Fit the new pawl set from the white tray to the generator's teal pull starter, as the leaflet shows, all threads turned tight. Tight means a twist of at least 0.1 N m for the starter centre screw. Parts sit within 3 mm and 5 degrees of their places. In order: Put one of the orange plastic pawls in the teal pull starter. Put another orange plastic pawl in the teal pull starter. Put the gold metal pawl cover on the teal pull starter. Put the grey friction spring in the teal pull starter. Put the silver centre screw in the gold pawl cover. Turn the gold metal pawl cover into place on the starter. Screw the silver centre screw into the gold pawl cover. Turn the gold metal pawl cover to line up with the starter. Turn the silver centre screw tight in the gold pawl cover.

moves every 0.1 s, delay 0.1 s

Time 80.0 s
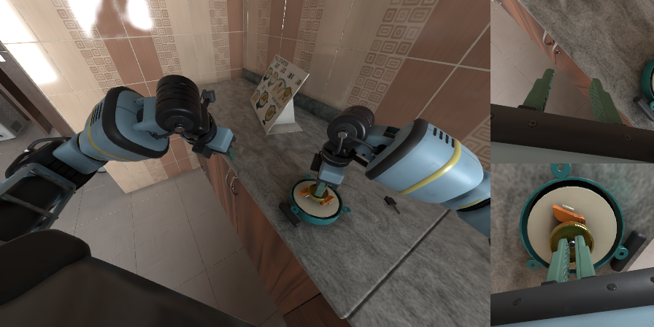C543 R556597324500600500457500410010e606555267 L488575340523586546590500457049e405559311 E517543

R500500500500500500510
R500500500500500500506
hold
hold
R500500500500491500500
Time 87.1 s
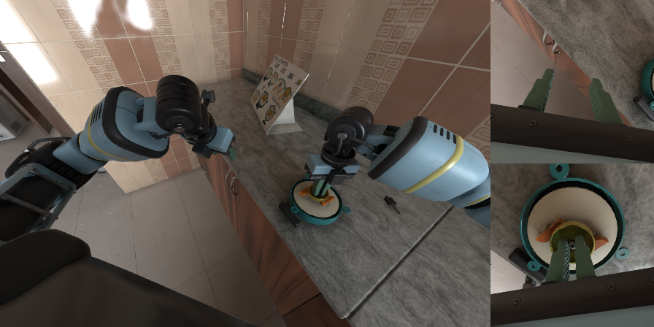C543 R556597324500600501599500486009e607552267 L488575341523586546590500457049e405559311 E517543

R500502499499553500500
R500502499499553500500
R500502499499554499500
R500502499500554499500
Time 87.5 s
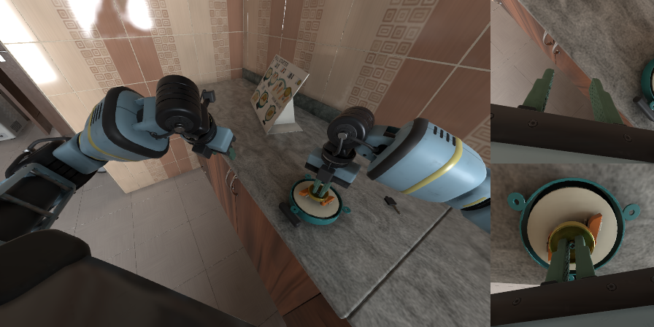C543 R556597324501600500560500420009e607554267 L488575341523586546590500457049e405559311 E517543

R500502499500553500500
R500502499500553500500
R500502499499553500500e499502500
R500502499499549500500
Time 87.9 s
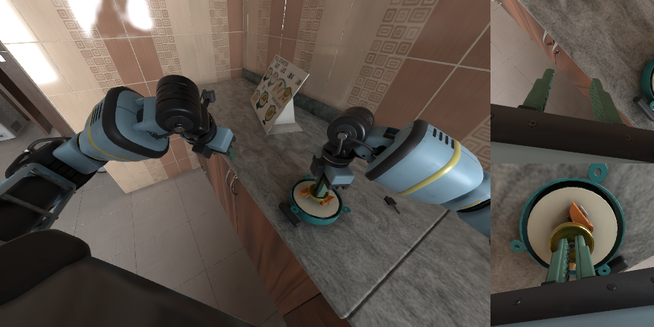C543 R556597324500600500485501401009e606556267 L488575341523586546590500457049e405559311 E517543

R500502500500531500500
R500502500500512500500
hold
hold
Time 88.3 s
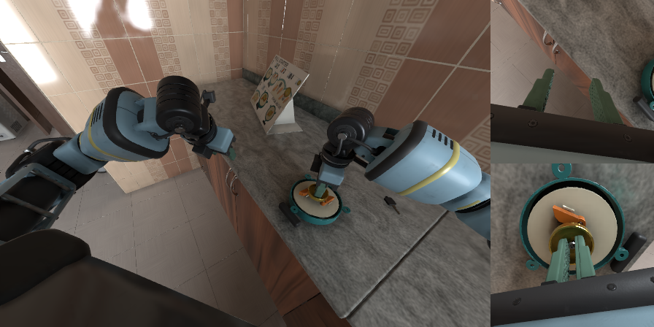C543 R556597324500600501457501410009e606556267 L488575341523586546590500457049e405559311 E517543

R500500500500500500500
hold
hold
hold
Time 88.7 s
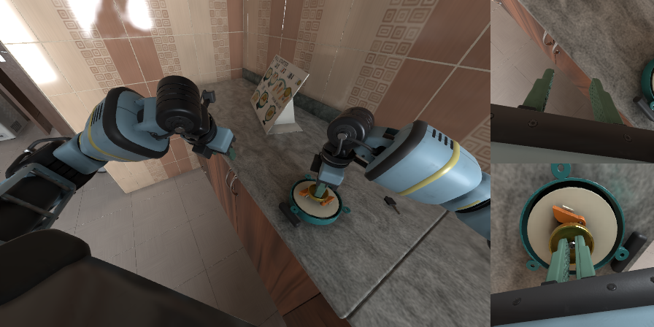C543 R556597324500600500457501410009e606556267 L488575341523586546590500457049e405559311 E517543

R500500500500500500510
R500500500500500500506
hold
hold
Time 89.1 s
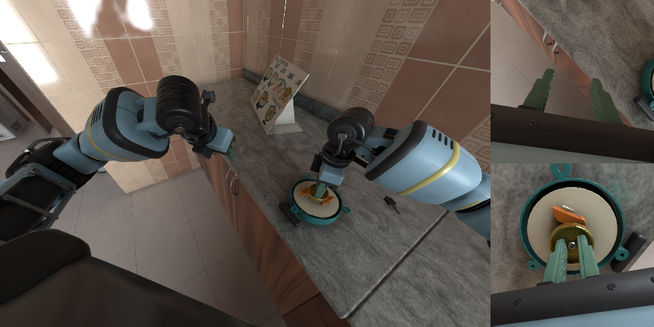C543 R556597324500600500457501410015e606556267 L488575341523586546590500457049e405559311 E517543

R500500500500498500500
R500500500500481500500e502489500
R500501500500461500500
R500500500500450500500
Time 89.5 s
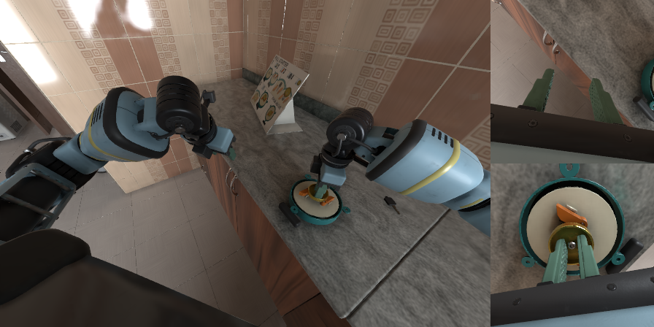C543 R556597324501600501484501401015e607553267 L488575341523586547590500456049e405559311 E517543

R500500499499447500500
R500499500500446500500
R500499500500446501500
R500500500500447501500
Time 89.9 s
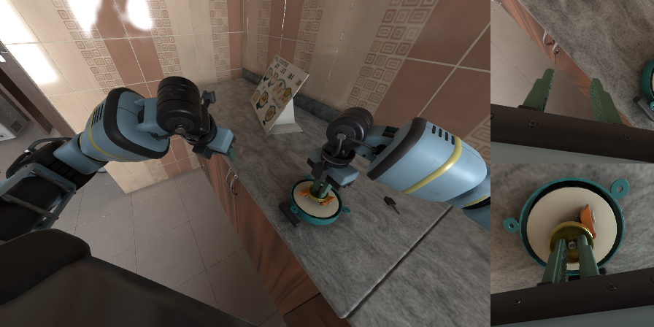C543 R556597324501600500560500420015e607552267 L488576341523586546590500457049e405559311 E517543

R500500500500447500500
R500500500500447500500
R499500500500446501500e501494500
R500500500500446501500
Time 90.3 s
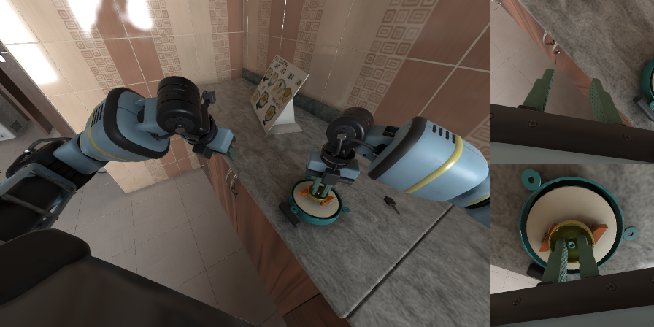C543 R556598324500600500599500486015e607551267 L488576341523586546590500457049e405559311 E517543

R500500500500447500500
R500500500500447500500
R500500501500446501500
R500500500500447501500
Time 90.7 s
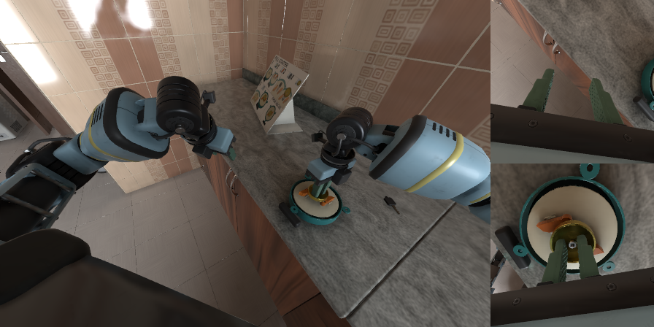C543 R556597324500600500579500561015e607550267 L488576341523586546590500457049e405559311 E517543

R500500500500447500500
R500500500500447500500
R500500500500446501500
R500500500500446501500
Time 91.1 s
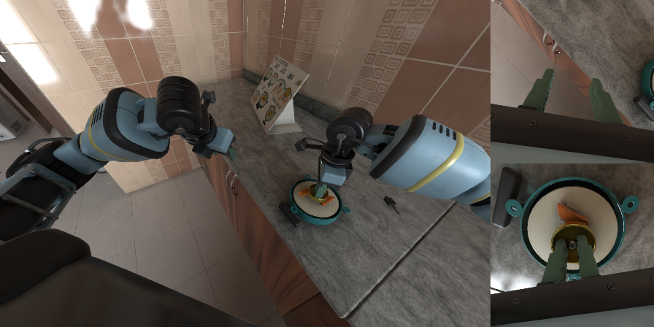C543 R556597324500600500513500599015e608549267 L488576341523586546590500457049e405559311 E517543

R500500500500447500500
R500500500500447500500
R500500500500447500500
R500500500500447500500
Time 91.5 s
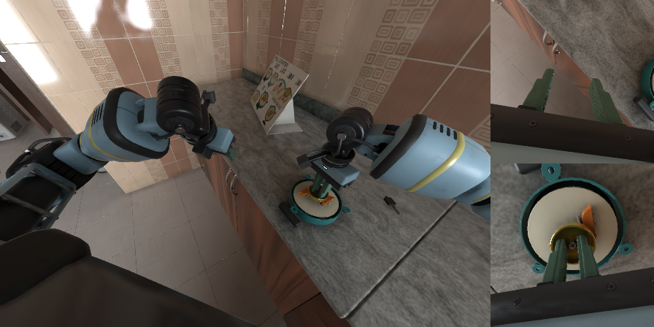C543 R556597324501600500438500579015e608549267 L488576341523586546590500457049e405559311 E517543

R500500500500446501500
R500500500499446501500
R500500500500447500500
R499500500500447500500
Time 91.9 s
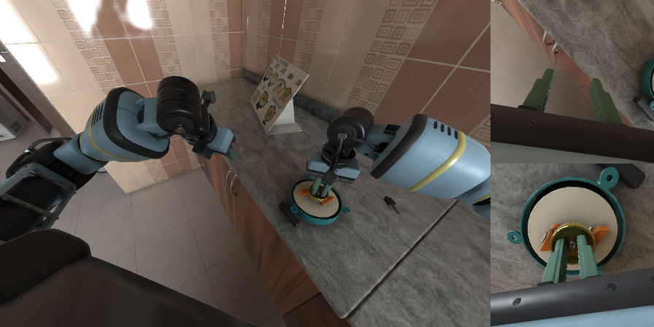C543 R556597324500600500401500511015e608548267 L488576341523586546590500457049e405559311 E517543

R500500500500448500500e501495500
R500500500500464500500
R500500500500485500500
hold
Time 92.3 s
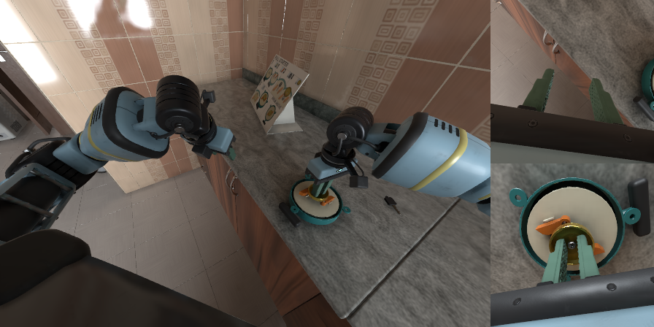C543 R556597324501600500408501460015e608546267 L488575341523586546590500457049e405559311 E517543

R500500500
R500500500500501500485
hold
hold
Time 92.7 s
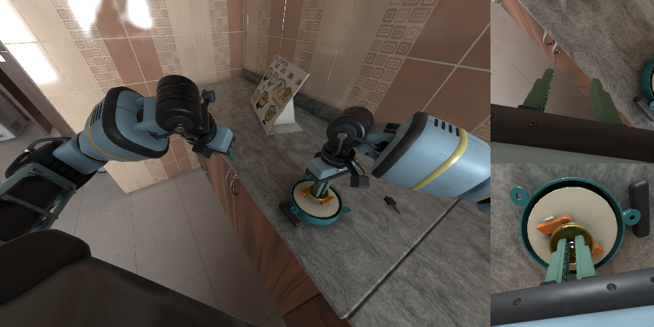C543 R556597324501600500408501461010e608546267 L488575341523586546590500457049e405559311 E517543

hold
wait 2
R500501500500522500500
R500501500500544500500
R500501500500552500500
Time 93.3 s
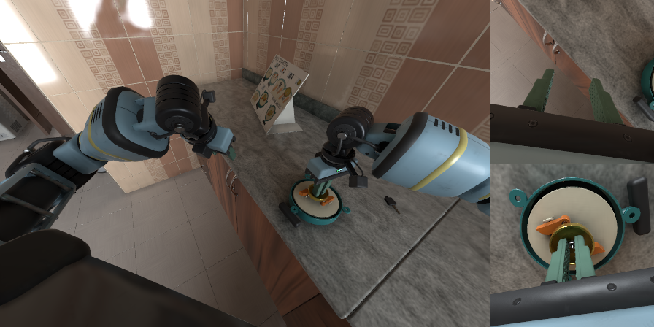C543 R556597324501600500402501481009e608547267 L488575341523586546590500457049e405559311 E517543

R500501500500553500500
R500501500500553499500
R500501500500553499500
R500502500500553500500
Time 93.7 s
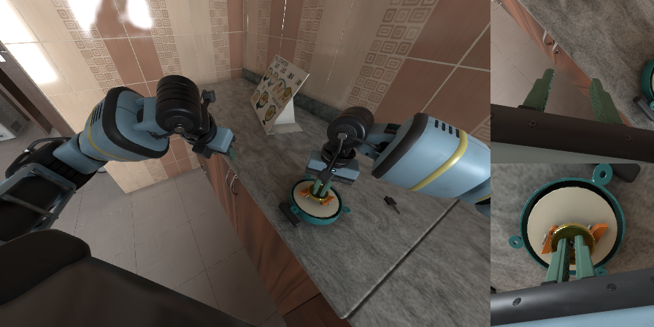C543 R556597324501600500417501556009e608548267 L488575341523586546590500457049e405559311 E517543

R500502500500554500500
R500502500500554500500
R500502500500553500500
R500502500500553500500
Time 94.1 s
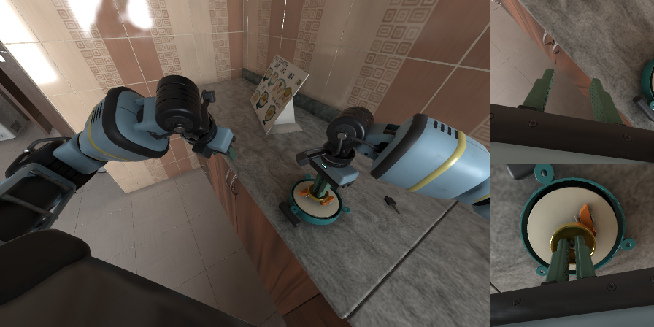C543 R556597324500600500482500598009e608549267 L488575341523586546590500457049e405559311 E517543

R500502500500554499500
R500502500500554499500e500499500
R500502500500553500500
R500502500500553500500
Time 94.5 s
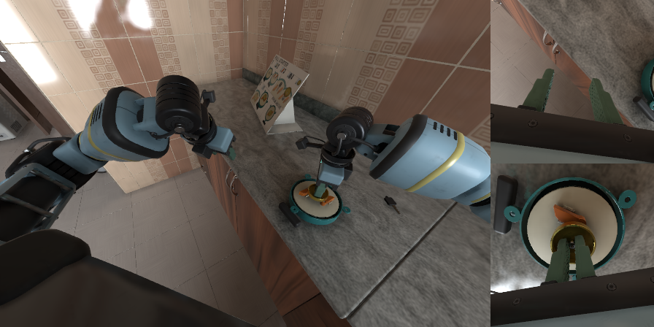C543 R556597324501600500558499582009e607549267 L488575341523586546590500457049e405559311 E517543

R500502500500553500500
R500502500500553499500
R500502500500553499500
R500502500500554500500
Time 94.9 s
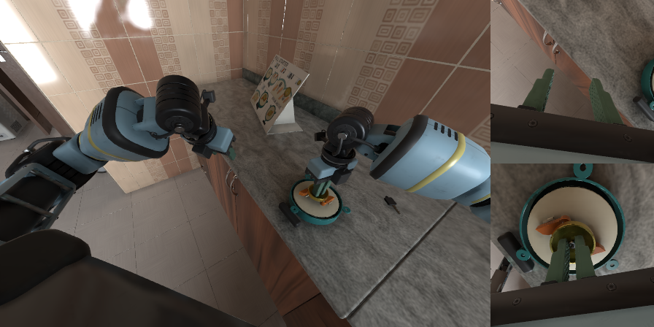C543 R556597324501600500599499517009e607550267 L488575341523586546590500457049e405559311 E517543

R500502500500554500500
R500502500500554500500
R500502500500553500500
R500502500499553499500
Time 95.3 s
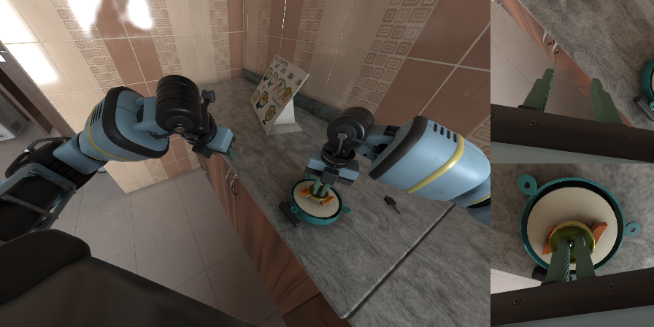C543 R556597324500600501581500441009e607552267 L488575341523586546590500457049e405559311 E517543

R500502500499553499500
R500502500500553500500
R500502500500553500500
R500502500500554500500e501500499
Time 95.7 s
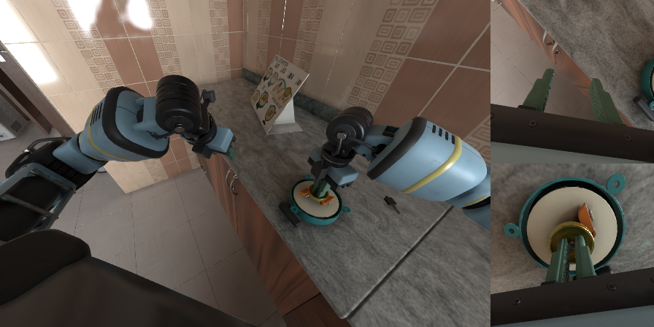C543 R556597324500600500515500401009e607553267 L488575341523586546590500457049e405559311 E517543

R500502500500550500500
R500502500500531500500
R500502500500511500500
hold
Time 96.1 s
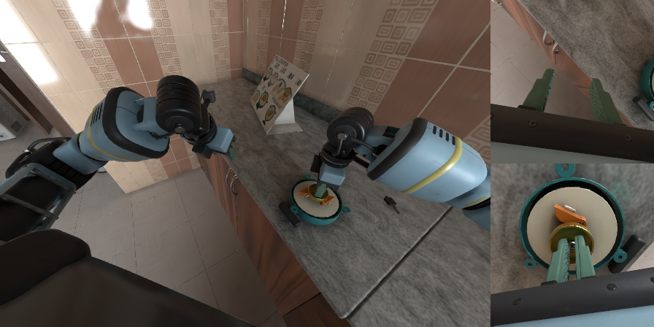C543 R556597324500600500459500409009e607553267 L488575341523586546590500456049e405559311 E517543

hold
R500500500500500500500
hold
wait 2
R500500500500500500510
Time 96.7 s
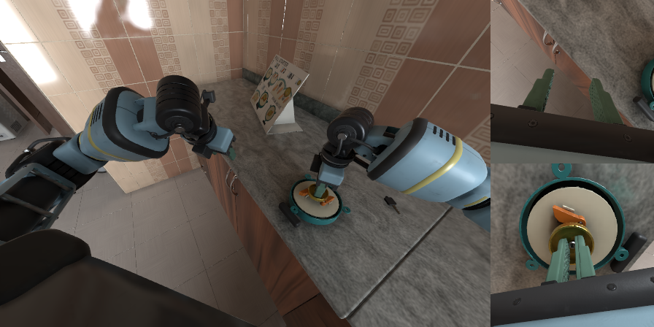C543 R556597324500600500458501409009e607553267 L488575341523586546590500457049e405559311 E517543

R500500500500500500506
R500500500500498500500
R500500500500482500500
R500501500500461500500
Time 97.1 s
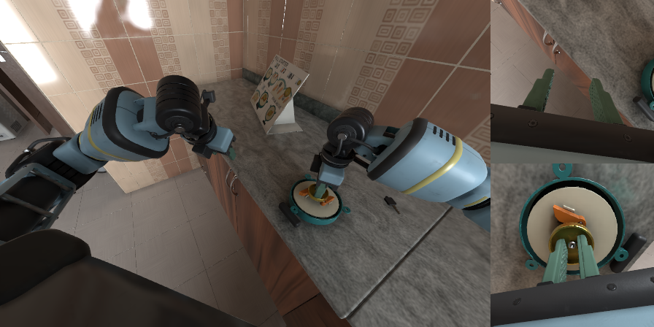C543 R556597324500600500468501405015e607553267 L488575341523586546590500457049e405559311 E517543

R500500500500449500500
R500499500500447500500
R500499500500447500500
R500500500500446500500
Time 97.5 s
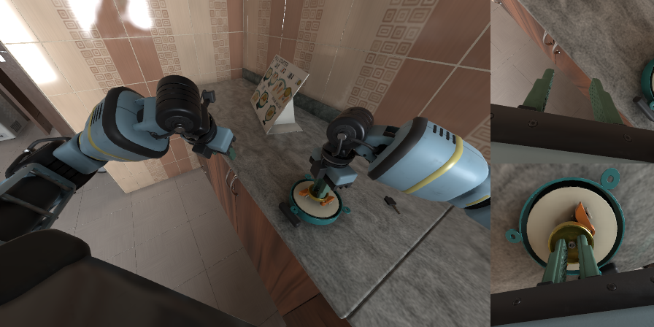C543 R556597324501600500542500409015e607552267 L488575341523586546590500457049e405559311 E517543

R500500500500446500500
R500500500500447501500
R500500500500447501500
R500500500500446500500
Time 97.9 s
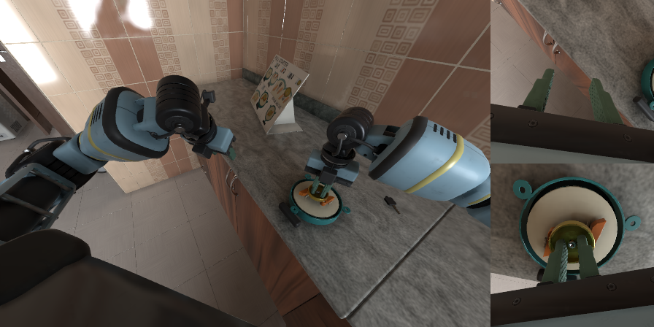C543 R556597324500600500594500467015e607551267 L488575341523586546590500457049e405559311 E517543

R500500500500446500500
R500500500500446500500
R500500500500447500500
R500500500500447501500
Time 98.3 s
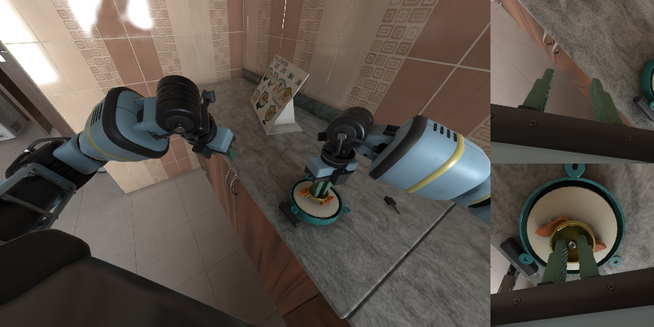C543 R556597324501600500590499544015e607550267 L488575341523586546590500457049e405559311 E517543

R500500500500446501500
R500500500500446500500
R500500500500447500500e500493501
R500500500500447500500
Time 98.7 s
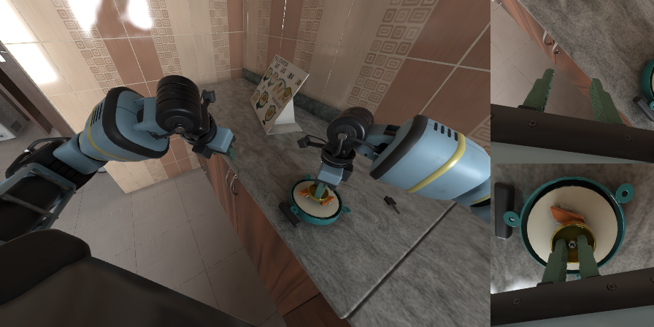C543 R556597324501600500531500595015e608549267 L488575341523586546590500457049e405559311 E517543

R500500500500447500500
R500500500500446501500
R500500500499446501500
R500500500500447500500
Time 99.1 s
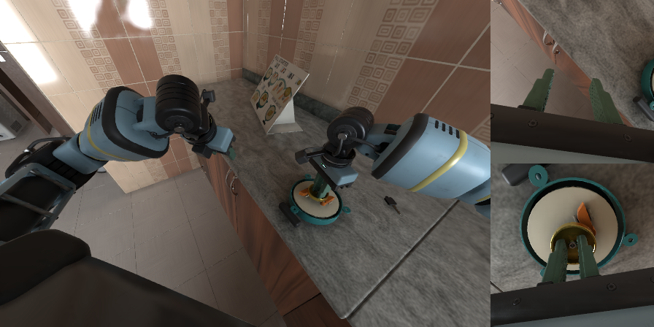C543 R556597324500600500454500589015e608548267 L488575340523586546590500457049e405559311 E517543

R500500500500447500500
R500500500500446500500
R500500500500446500500
R500500500500447500500
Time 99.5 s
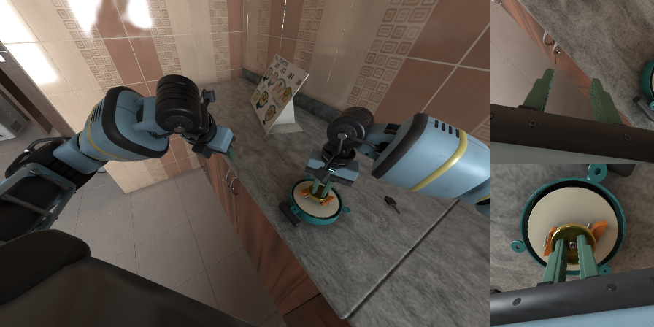C543 R556597324501600500404501529015e608547267 L488575340523586546590500457049e405559311 E517543

R500500500500447501500
R500500500500448501500
R500500500500464500500
hold
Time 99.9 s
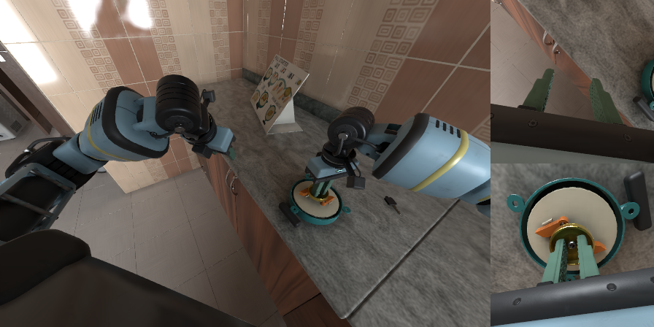C543 R556597324500600500408500461015e608547267 L488575340523586546590500457049e405559311 E517543

R500500500500497500500
hold
hold
R500500500500501500485
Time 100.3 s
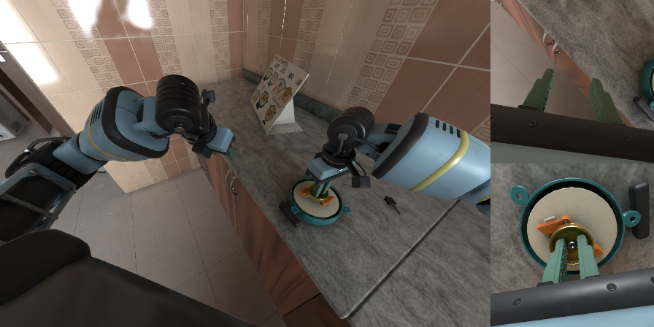C543 R556597324500600500409500459015e608547267 L488575340523586546590500457049e405559311 E517543

hold
hold
hold
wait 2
R500500500500522500500
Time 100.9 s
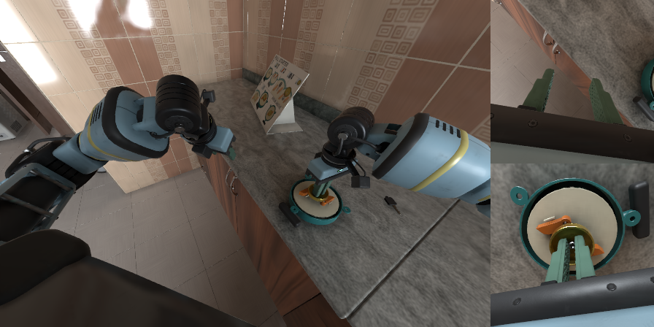C543 R556597324500600500409500459009e608547267 L488575340523586546590500457049e405559311 E517543

R500501500500544499500
R500501500500552499500e499498501
R500501500500553500500
R500501500500554500500
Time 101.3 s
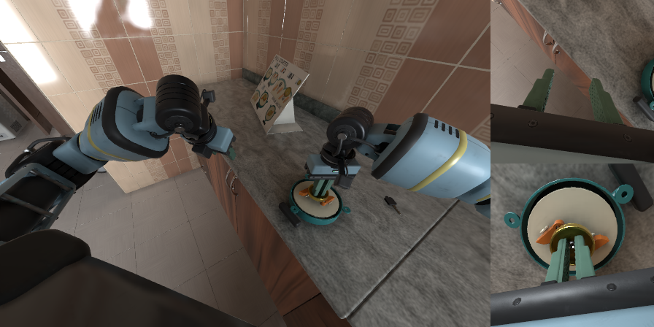C543 R556597324501600500402501519009e608547267 L488575340523586546590500457049e405559311 E517543

R500501500500553500500
R501501500500553500500
R501501500500554500500
R501501500500554499500
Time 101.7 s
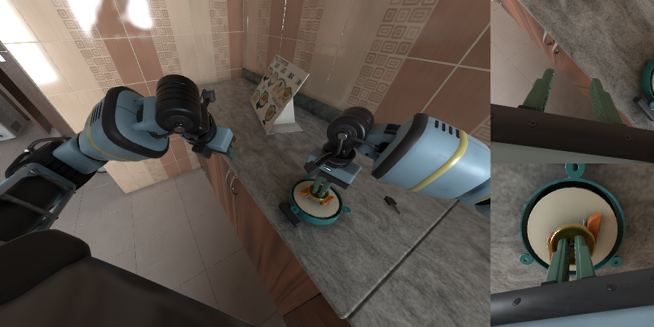C543 R556597324500600500445500583009e608548267 L488575340523586546590500457049e405559311 E517543

R501501500500554499500
R501501500500553500500
R501501500500553500500
R501501500500553499500
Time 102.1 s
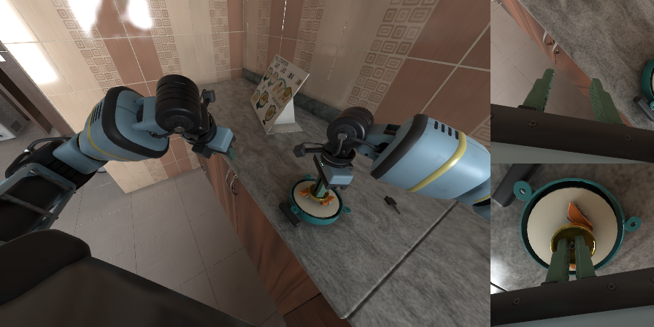C543 R556597324500600501520499598009e608549267 L488575340523586546590500457049e405559311 E517543

R501501500499554499500
R501501499500554500500
R501501499500553500500e501499499
R500501499500553499500
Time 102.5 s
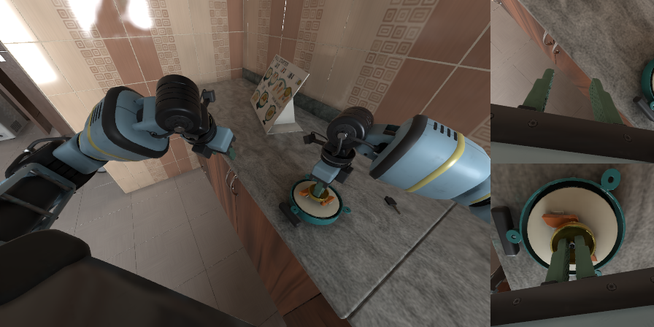C543 R556597324500600501584500554009e608550267 L488575340523586546590500457049e405559311 E517543

R500501499499554499500
R500501500500554500500
R500501500500553500500
R500501499500553500500
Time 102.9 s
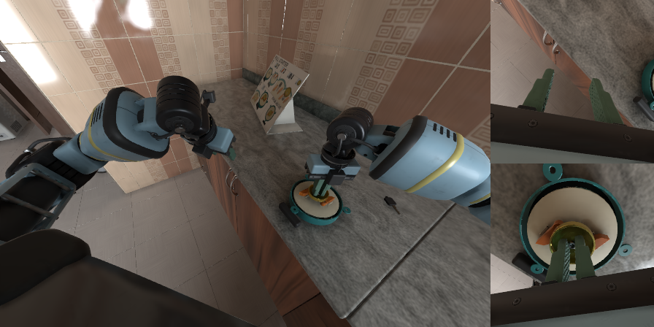C543 R556597324500600501597500477009e607551267 L488575341523586546590500457049e405559311 E517543

R500501499500551500500
R499501500499539500500
R499501500499526500500
R499501500500519500500
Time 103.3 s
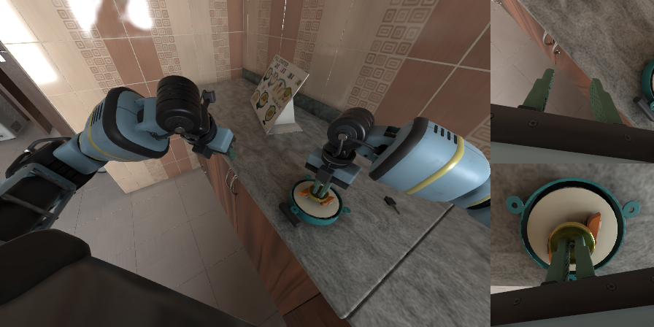C543 R556597324500600500564500423009e607552267 L488575341523586546590500457049e405559311 E517543

R499501500500517500500
R499501500500517500500
R499501500500520500500
R499502500500532500500
